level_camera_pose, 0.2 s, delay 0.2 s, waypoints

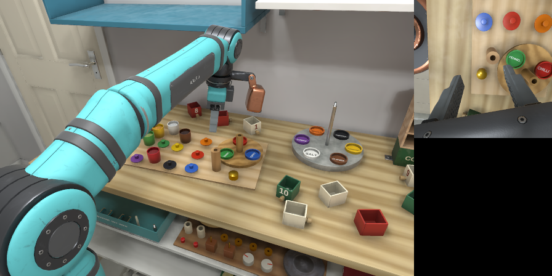R -7 436 717, -14 99 1, 7 0 100, 56. Camera 641, -3 57 82, 100 6 0
R498609429486599501507500600056

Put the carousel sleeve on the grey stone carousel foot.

R498618432457590510522500598056
